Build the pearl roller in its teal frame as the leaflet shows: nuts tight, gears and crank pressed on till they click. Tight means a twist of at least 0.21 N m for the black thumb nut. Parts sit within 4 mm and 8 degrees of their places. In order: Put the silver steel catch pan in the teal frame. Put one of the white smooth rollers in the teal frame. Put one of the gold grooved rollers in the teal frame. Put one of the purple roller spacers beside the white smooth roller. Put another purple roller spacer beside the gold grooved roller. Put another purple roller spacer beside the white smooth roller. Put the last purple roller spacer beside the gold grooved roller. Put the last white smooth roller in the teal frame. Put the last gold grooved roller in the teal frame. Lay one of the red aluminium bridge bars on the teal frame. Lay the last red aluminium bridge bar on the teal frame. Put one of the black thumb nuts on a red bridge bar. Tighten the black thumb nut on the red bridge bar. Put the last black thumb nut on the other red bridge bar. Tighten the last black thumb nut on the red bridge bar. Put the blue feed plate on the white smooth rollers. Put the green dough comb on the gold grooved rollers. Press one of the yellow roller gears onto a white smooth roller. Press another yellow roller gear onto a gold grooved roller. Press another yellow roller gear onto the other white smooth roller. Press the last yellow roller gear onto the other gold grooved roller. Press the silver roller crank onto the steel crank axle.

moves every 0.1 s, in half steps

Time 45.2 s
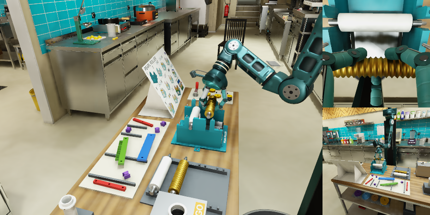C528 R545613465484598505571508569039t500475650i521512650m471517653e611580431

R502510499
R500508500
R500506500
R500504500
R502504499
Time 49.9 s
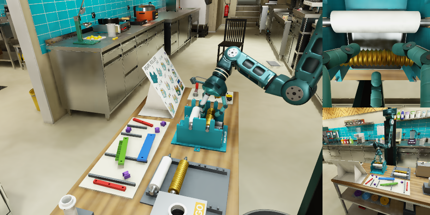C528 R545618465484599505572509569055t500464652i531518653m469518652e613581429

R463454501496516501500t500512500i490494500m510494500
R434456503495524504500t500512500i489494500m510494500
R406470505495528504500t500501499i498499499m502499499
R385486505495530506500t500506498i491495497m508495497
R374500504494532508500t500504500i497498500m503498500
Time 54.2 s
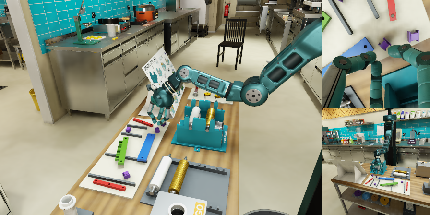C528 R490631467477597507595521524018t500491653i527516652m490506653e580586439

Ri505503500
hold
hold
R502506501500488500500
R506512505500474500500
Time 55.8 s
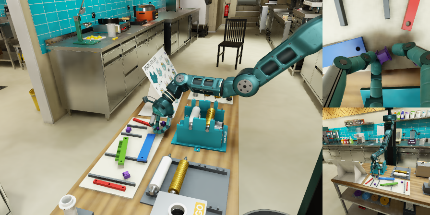C528 R490644468476597498580521556020t500491653i532519652m492505653e575580447

Rt500504500i496498500m504498500
Rm504498499
Ri496498500
Ri496498500
Ri496498500
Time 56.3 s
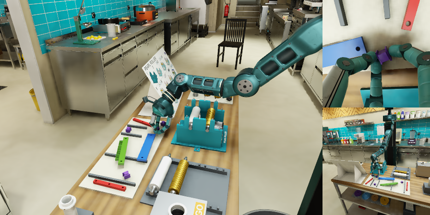C528 R490644468476597498580521556014t500493654i527515653m493504654e575580447

Ri496498500
Rt500505498i497498499m506497497
Rt500511494i490494496m513492492
Rt500516490i483490492m520489486
Rt500517489i481489491m522487484
Rt500517490
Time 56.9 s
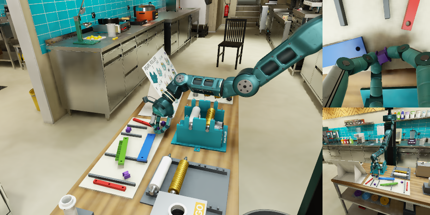C528 R490644468476597498580521556010t500495652i524514651m494504653e575580447

hold
hold
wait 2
R502476499
R505452503500502500500
R522432512499506502500
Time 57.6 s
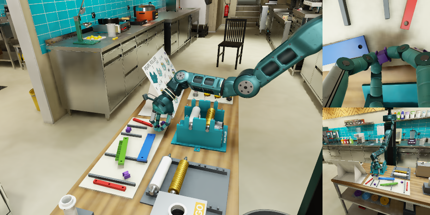C528 R491639468476597499580521556010t500494653i524514651m494504653e576581446

R542422523499510502500
R564418531498514501500
R576416538498516501500
R585420539498518501500
R589424538500518500500
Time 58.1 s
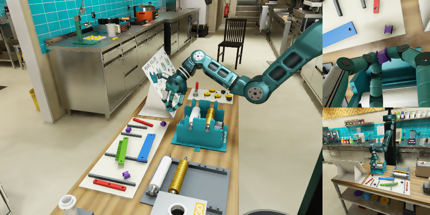C528 R507618476473596501586524545010t500494653i524514651m494504653e587588446

R594428534501518498500
R598438533501520498500
R595464530499520496500
R585490525499520496500
R561516517499516496500
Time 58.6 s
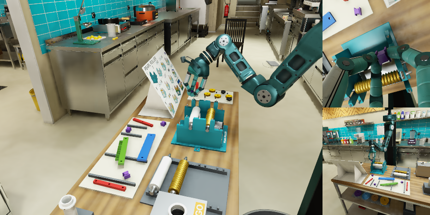C528 R531606484475597506593523529010t500494653i524514651m494504653e598592446

R539532511499512496500
R518526505
hold
R500502500
hold
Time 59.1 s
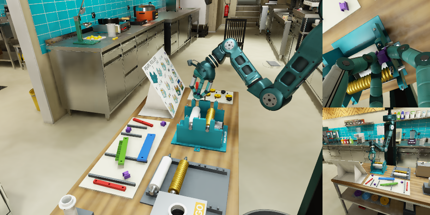C528 R536610486476597507595521524010t500494653i524514651m494504653e602594444

R500500500499500498500
R500502500497498497500
R500504500496494495500
R500506500497496497500
R498510501
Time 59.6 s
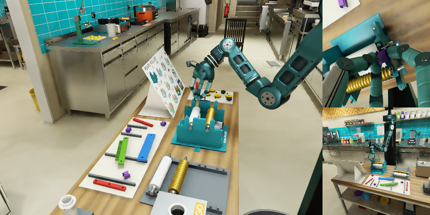C528 R536611486479598504595519526010t500494653i524514651m494504653e601593445

R500512500
R502512499
R502510499
R500508500
R500510500
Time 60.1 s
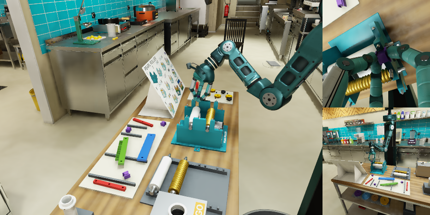C528 R537613486478598504595520526010t500495653i524514651m494504653e602594444

R498514501
R498518501
R498498501i483490493
hold
hold
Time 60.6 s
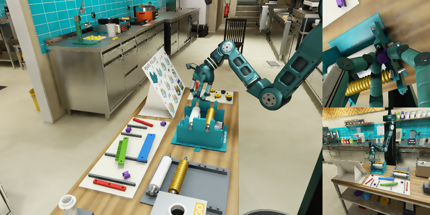C528 R536614486479598504595520526009t500495653i523513651m494504653e602594444

hold
hold
hold
R498502501492500494500
R498504501486502488500i483490492
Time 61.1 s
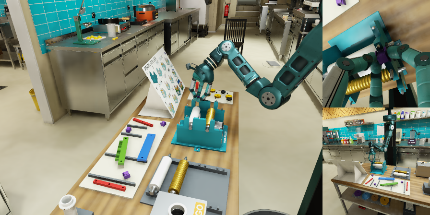C528 R536614486481598500595518525010t500494653i524514652m494504653e601593445

R499502502489502491500
hold
R502500501
hold
R501500498
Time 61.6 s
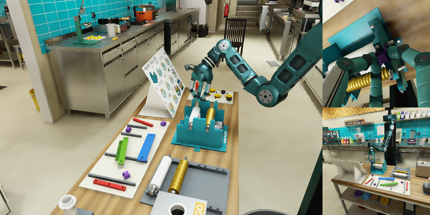C528 R537614486484599497596516524010t500494653i524514652m494504653e600592447

hold
R499500496
hold
hold
hold
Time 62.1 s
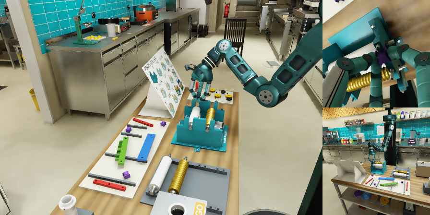C528 R537614486484599497596516524010t500495653i524514652m494503653e600592447

hold
R498500501
hold
R500498500
hold
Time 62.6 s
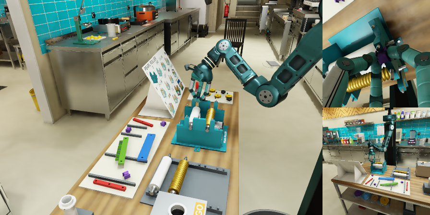C528 R536614486484599497596516524010t500495653i524514652m494504653e599592447

hold
hold
R500502500
R500504500499502498500
R500506500
R500508500
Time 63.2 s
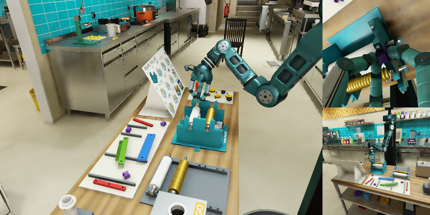C528 R536615486485599497596515523010t500495653i524514652m494503653e599592447

R500512500
R500512500
R500512500
R500512500
R502512499
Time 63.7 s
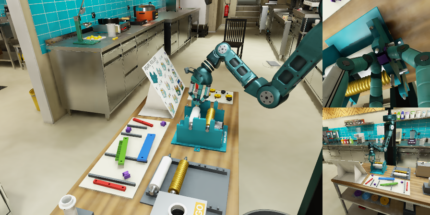C528 R536618486485599497596515523010t500495653i524514652m494504653e600593446

R502512499
R500512500
R500510500
hold
hold
R500502500i503502499
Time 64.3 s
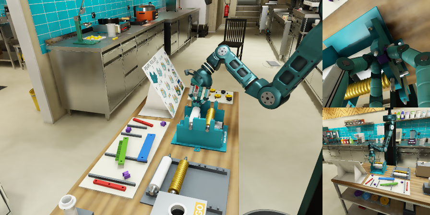C528 R536620486485599497596516523010t500494653i524514652m494503653e601593445

Ri504502499
Ri504502499
Ri505503499
Ri506504500
Ri505503501
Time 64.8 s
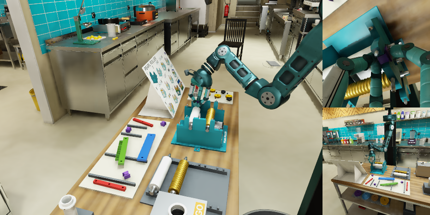C528 R536620485485599497596515523015t500495653i530517650m494503653e601593445

Ri502501502
hold
hold
R499478498
R497454497
R478434502499506498500
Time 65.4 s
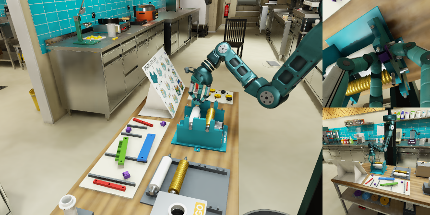C528 R536616485485599497596515523016t500495652i532519652m494503653e600592446

R452438508500514494500
R416474504499520490500
R388518496499522490500
R380548488501522489500
R384562483502520491500
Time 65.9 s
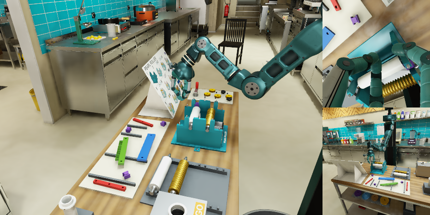C528 R515613485493600498600507506016t500495652i532519652m494503653e584584450

R399566478502520493500
R417564481503518495500
R442558488503516495500
R463550496501514496500
R483532499
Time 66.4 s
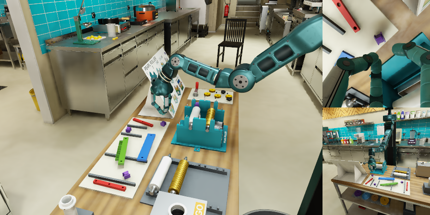C528 R496627482500600500600500492016t500495652i532519652m494503653e571576448

R496512501
hold
hold
hold
R500522500500502500500
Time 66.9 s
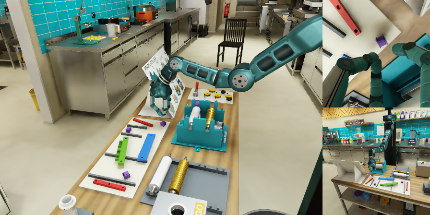C528 R495630482500600500600500490016t500495652i532519652m494503653e570576448

R498542501502504499500
R498554501
R498552501
R500542500
R500530500
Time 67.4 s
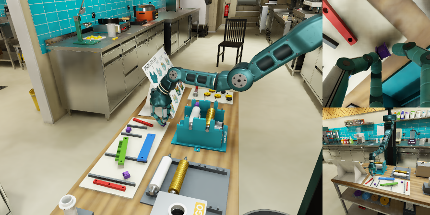C528 R495642482500600500599500489016t500495652i532519652m494503653e570575448

R500516500
hold
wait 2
Rt500501500i496498500m502499499
Rt500499500m501499500
Ri496498500
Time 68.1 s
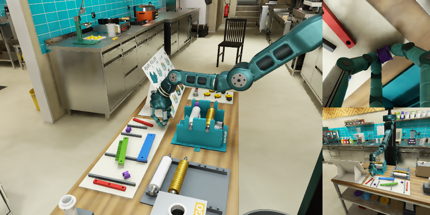C528 R495644482500600500599500489016t500494653i530517652m493504654e570575448

Ri496498500m502499499
Ri496498500
Ri496498500
Ri496498500
Rt500504498i496498499m507496496
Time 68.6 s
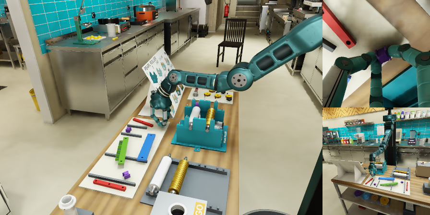C528 R495644482500600500599500489014t500493653i526515653m492504654e570575448

Rt500510494i489494495m514492491
Rt500515490i482490491m521488485
Rt500516491i482489492m521488485
Rm521488485
hold
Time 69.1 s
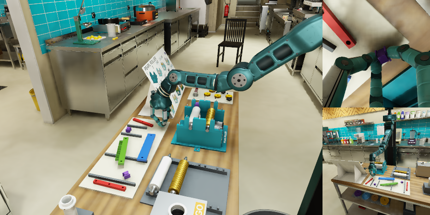C528 R495644482500600500599500489010t500494652i524514651m494503653e570575448

hold
R501474498
R504446493500498500500
R515426475500492500500
R530418455498486501500
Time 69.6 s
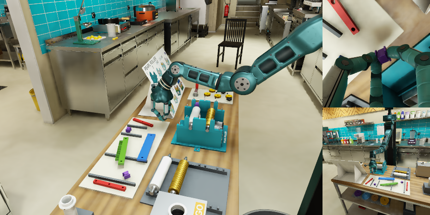C528 R497632479499600501600501492010t500494652i524514652m494504653e572578447

R544412437498484501500
R555412425498484499500
R564416420498486499500
R568420419497486497500
R576426419499488496500
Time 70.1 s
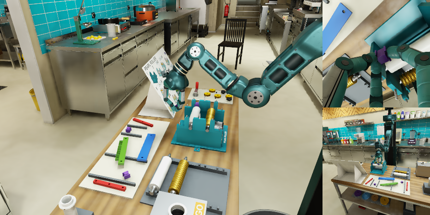C528 R512610459498600500600502506010t500494652i524514652m494504653e581587438

R581434421498488494500
R592446424498488494500
R598460429498488494500
R596496444501486496500
R583530463501484498500
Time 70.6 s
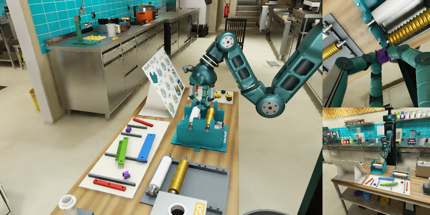C528 R536602442500600501599500517010t500494652i524514652m494504653e591593431

R552550484499486498500
R520550498498490501500
R503534503
hold
hold
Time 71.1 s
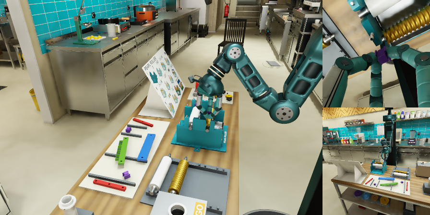C528 R540610441500600500597500523010t500494652i524514652m494504653e602597427

hold
hold
R500500500
R500502500498498501500
R500504500497494503500
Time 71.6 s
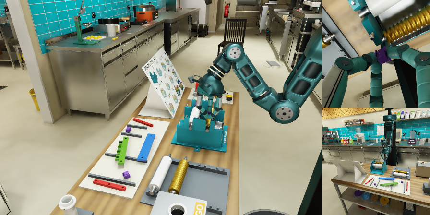C528 R540610441500600499597501524010t500494652i524514652m494504653e602597427

R501506502
R501508502
R500510500
R500512500
R500512500
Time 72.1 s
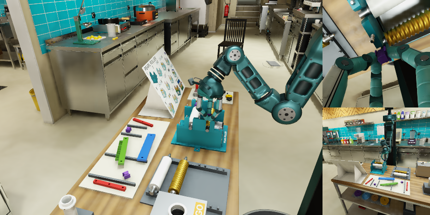C528 R540612441499600499597502525010t500494652i524514652m494504653e604598427

R500510500
R500508500
R500510500
R500512500
R500512500
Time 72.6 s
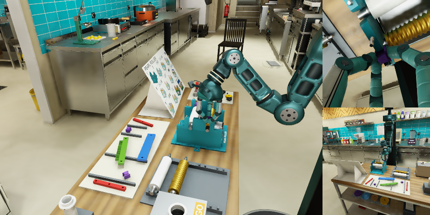C528 R540615441499600499597502525010t500494652i524514652m494504653e606598426

R500510500
R500510500
R500512500
R502512499
R502512499
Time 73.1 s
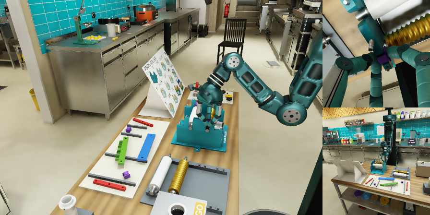C528 R541618441499600499597502525010t500494652i524514651m494503653e608599425

R500512500
R500510500
hold
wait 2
Ri505503499
Ri504502498
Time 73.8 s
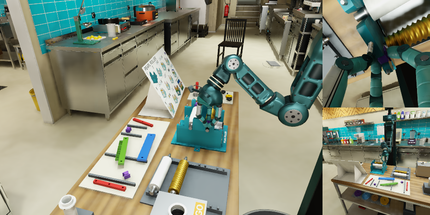C528 R541620441499600499597502525011t500494652i525514652m494503653e609599425

hold
Ri505503499
R501500502i506503501
Ri504502502
hold
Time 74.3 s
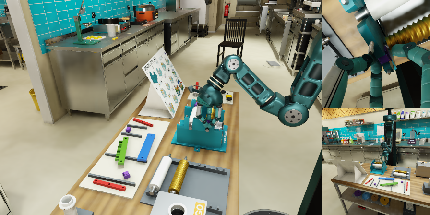C528 R540620441499600499597502525016t500495652i532519652m494503653e609599425

hold
Ri500500501
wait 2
R499486498
R501470496
R501454498
R499452498498498501500
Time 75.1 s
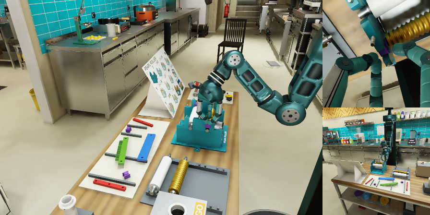C528 R541614440498600499597502525016t500495652i533519652m494503653e606598426

R500468500
R500488500
hold
hold
R496488501511488501500t500498498i485491500m504498495
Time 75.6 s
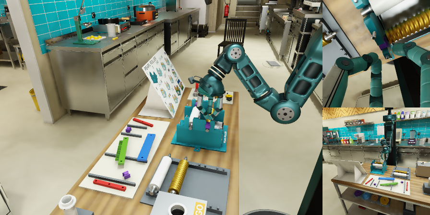C528 R541610440498600498597502526016t500495652i533519652m494503653e604598427

R489478505524474503500t500484500m487507500
R481474514537462506500
R474476525545452505500
R466480539552446505500
R458488554556442504500m498501500
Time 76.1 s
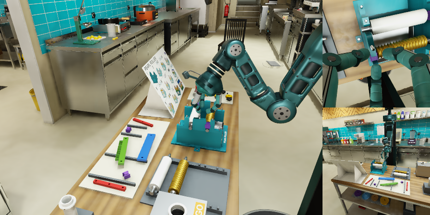C528 R535604446489595529582491557025t500479652i518510652m482510653e599596427

R454496564559440501500
R452498569561440501500
R450500569558440499500t500501501m501500500
R452502571558442497500
R454500568559442495500
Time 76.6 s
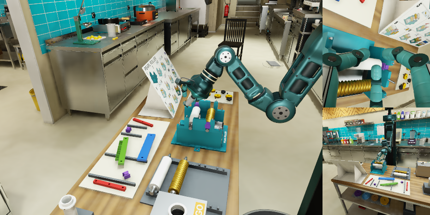C528 R522603465465570562544454577024t500479653i517510652m482510653e599596427

R455498566560442490500
R456496561559442489500
R459494558559444487500
R464490555559444482500
R467488552561444480500
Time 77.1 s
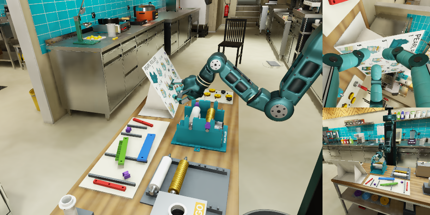C528 R510601481437541566500415553024t500480653i517510652m482510653e599596430

R470486547560444478500
R473484543561444475500
R477480540560444471500
R480478537560446470500
R483478534559448468500
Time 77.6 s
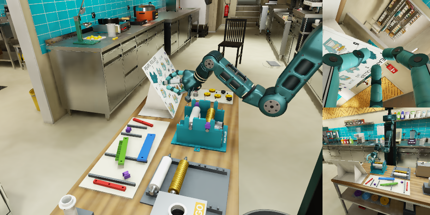C528 R503596492416528546466406493024t500480653i517510652m482510653e596594435

R484478532561450467500
R488476529561450465500
R489474524560450463500
R490474524559452459500
R490476522559454459500
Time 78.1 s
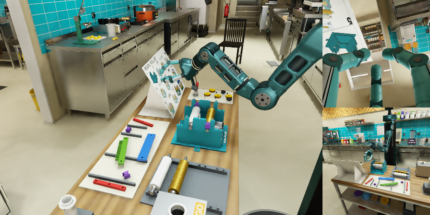C528 R499590499410539522458441432024t500480653i517510652m482510653e590591442

R491474519561456459500
R491474517560456457500
R491472513560458455500
R491474513558460457500
R493476511554462459500
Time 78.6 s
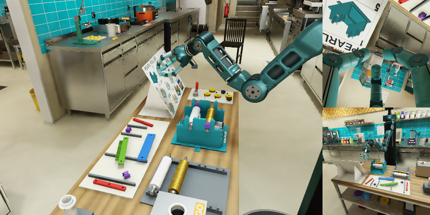C528 R497584504423562516480500402024t500480653i517510652m482510653e583585446

R492480509549468462500
R493484506541474471500
R495488504529480479500
R499494502516490489500
R500498500
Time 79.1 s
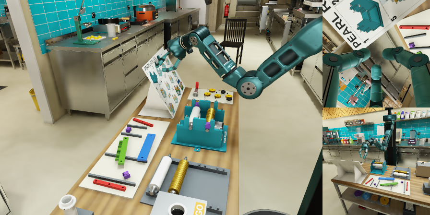C528 R496581506436573523505533406024t500480653i517510652m482510653e579583447

R502500499502500499500
hold
hold
hold
B497500505
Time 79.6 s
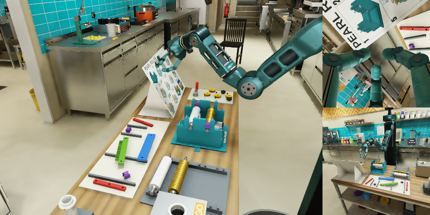C528 R496581505436573523505534406024t500480653i517510652m482510653e579583447

B492500514
B485500526
R503496497 B479499536
R503496495 B474499546
B469498554
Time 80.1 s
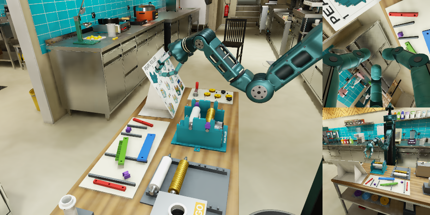C528 R496581487434573515516534407024t500480653i517510652m482510653e585583440

B464498562
R500500498 B460497569
B457497574
B455497578
B453496580
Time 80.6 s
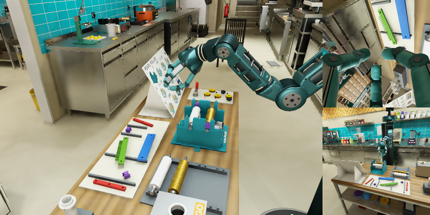C528 R505581446432573498539534415024t500480653i517510652m482510653e602583424

B452496583
B452496583
B453496581
B454496579
B456497574
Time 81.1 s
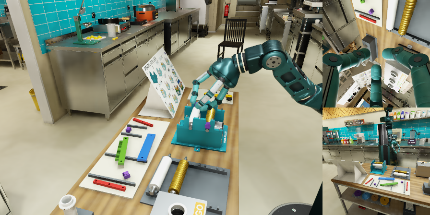C528 R528581404436573477563534430024t500480653i517510652m482510653e626583412

B459497569
B463497563
B468498556
R497502501 B473498546
B478499537
